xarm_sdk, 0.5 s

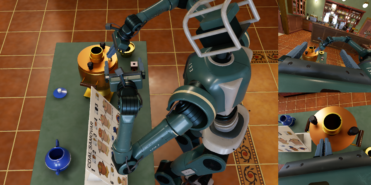R 547 -7 297, 44 36 -82, 64 -77 0, 4. L 325 235 557, 57 -82 -7, -82 -57 3, 110. Base. Camera -147 1010 1462, 30 -57 -76, -88 -47 0
right.set_servo_cartesian([547.5, -6.9, 297.2, 179.9, -34.6, 39.8])
right.set_gripper_position(32)
left.set_servo_cartesian([325.0, 235.0, 557.1, 160.0, -85.7, -35.3])
left.set_gripper_position(850)
base.move(0.0, 0.0, 0.0)

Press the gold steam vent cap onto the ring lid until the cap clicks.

right.set_servo_cartesian([547.5, -6.9, 292.4, 179.9, -34.7, 39.8])
right.set_gripper_position(0)
left.set_servo_cartesian([325.0, 235.0, 557.0, 160.0, -85.7, -35.3])
